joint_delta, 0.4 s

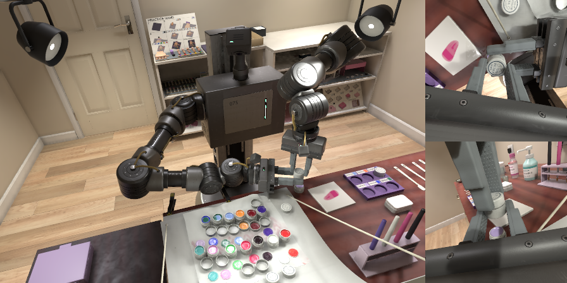R joints 83 39 -100 126 14 -22 -103, 517 13 61, 45 89 0, 89 -45 -2, 30. L joints 133 -3 -115 81 -70 47 126, 516 13 91, 0 0 -100, -73 -68 0, 30. Torso joints 402. Base. Camera 1029 -355 623, -81 17 -57, 26 96 -8

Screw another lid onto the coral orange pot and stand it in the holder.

R501500500500499500502470 L543489422529621538122471 B500500500
